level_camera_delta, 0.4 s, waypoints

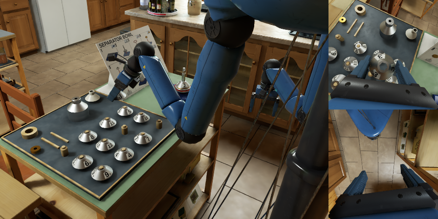R 486 701 1134, 0 100 -2, -93 1 37, 94. L -183 530 977, -53 83 17, 31 0 95, 71. Base. Camera 1579, 1 53 85, 100 -2 0

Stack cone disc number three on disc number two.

R500500500 L604485611500522500490 B500500500
